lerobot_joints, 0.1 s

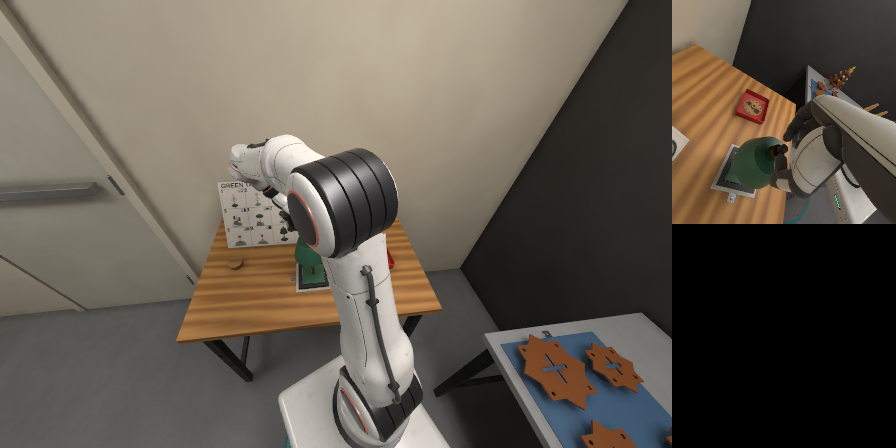R joints -6 14 98 -64 113 96, 521 -65 263, -1 1 -100, -53 -85 -1, 16, tips 24 39 155, 25 91 157, 9 61 98, -14 57 87, -31 57 78. Torso joints 485. Camera 14 116 797, 64 -36 -68, -49 -87 0
{"j1.pos": -6.0, "j2.pos": 14.3, "j3.pos": 98.5, "j4.pos": -64.3, "j5.pos": 112.6, "j6.pos": 96.2, "grip.pos": 12, "thumb_x.pos": 24.0, "thumb_y.pos": 39.2, "thumb_z.pos": 155.0, "index_x.pos": 24.8, "index_y.pos": 91.0, "index_z.pos": 156.6, "middle_x.pos": 9.4, "middle_y.pos": 61.4, "middle_z.pos": 98.2, "ring_x.pos": -14.1, "ring_y.pos": 57.2, "ring_z.pos": 87.3, "little_x.pos": -30.9, "little_y.pos": 56.6, "little_z.pos": 78.1, "t1.pos": 484.8}

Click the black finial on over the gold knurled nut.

{"j1.pos": -6.0, "j2.pos": 14.3, "j3.pos": 98.5, "j4.pos": -64.2, "j5.pos": 112.6, "j6.pos": 96.3, "grip.pos": 11, "thumb_x.pos": 24.1, "thumb_y.pos": 41.2, "thumb_z.pos": 155.0, "index_x.pos": 24.7, "index_y.pos": 92.0, "index_z.pos": 156.6, "middle_x.pos": 8.4, "middle_y.pos": 62.4, "middle_z.pos": 103.5, "ring_x.pos": -14.1, "ring_y.pos": 56.3, "ring_z.pos": 91.2, "little_x.pos": -30.6, "little_y.pos": 56.6, "little_z.pos": 79.2, "t1.pos": 484.9}
